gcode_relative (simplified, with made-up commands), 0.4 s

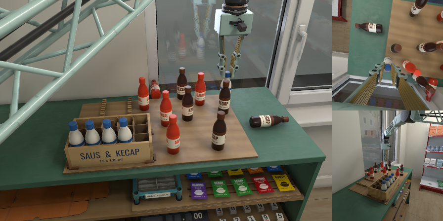R 921 -601 157, 0 0 -100, 0 100 0, 24. Base. Camera -77 -256 647, 83 -7 -55, -10 -99 -2

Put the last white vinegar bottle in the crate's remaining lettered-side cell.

G91 G1 X0.1 Y0.0 Z17.6 A0.0 B0.0 C0.0 S0.0
